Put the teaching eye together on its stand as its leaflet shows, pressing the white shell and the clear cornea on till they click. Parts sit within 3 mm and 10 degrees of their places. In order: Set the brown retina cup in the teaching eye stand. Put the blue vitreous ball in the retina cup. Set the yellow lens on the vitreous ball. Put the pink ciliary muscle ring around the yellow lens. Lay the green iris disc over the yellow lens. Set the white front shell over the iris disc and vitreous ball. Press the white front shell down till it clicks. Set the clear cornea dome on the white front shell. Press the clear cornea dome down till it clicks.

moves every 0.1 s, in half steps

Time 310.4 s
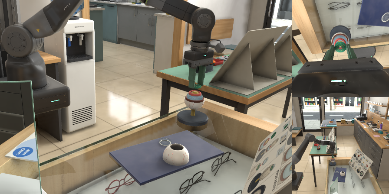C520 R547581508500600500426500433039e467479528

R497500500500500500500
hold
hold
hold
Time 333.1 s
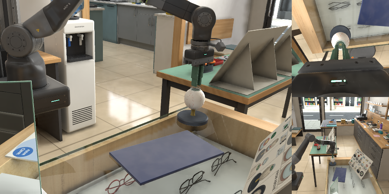C520 R547580508500600500426500433012e467478528

R497502500
R497508500
R497510500
hold
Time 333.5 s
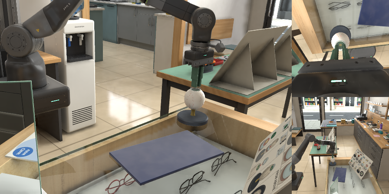C520 R547580508500600500426500433012e467479528

hold
R497514500
R497524500
R497534500
R497540500
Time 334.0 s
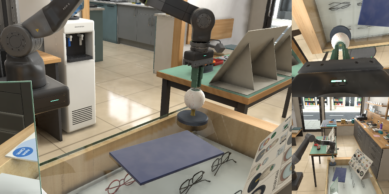C520 R547581508501600500426500433012e468479528

R497540500
R497538500
R497522500
R497506500
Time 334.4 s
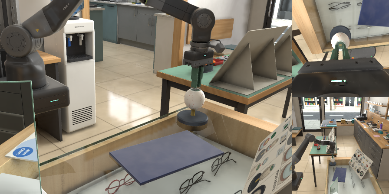C520 R547581508500600500426500433012e468479528

R497504500
hold
R497504500
hold
R497502500500500500540
R497492500500500500540
R496476502500500500540
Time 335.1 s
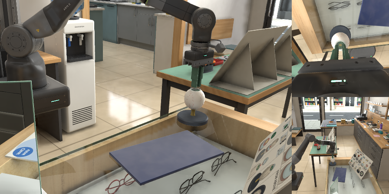C520 R547580508500600500426500433012e467479528

R490448502501500499540
R483426504501500499540
R466416505500500500540
R455420508
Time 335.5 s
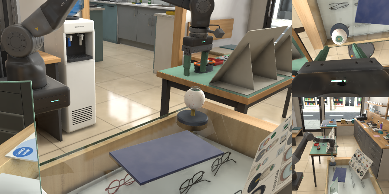C520 R544567508500600500426500433089e461471528

R451436510
R455458508
R469478505
R485490502
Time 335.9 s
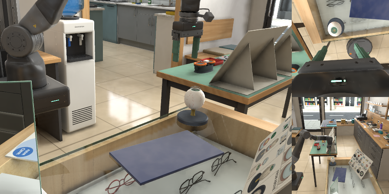C520 R535557510500600500426500433090e451463530

R494496500
hold
hold
hold
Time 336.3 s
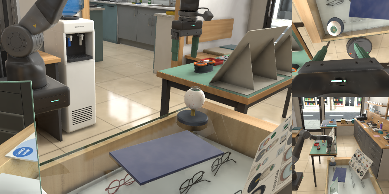C520 R535556510500600500426500433090e451463530

hold
hold
hold
hold
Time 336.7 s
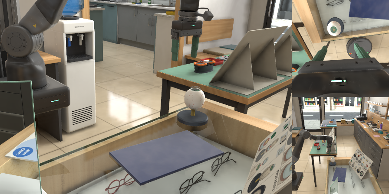C520 R535556510500600500426500433090e451463529

done
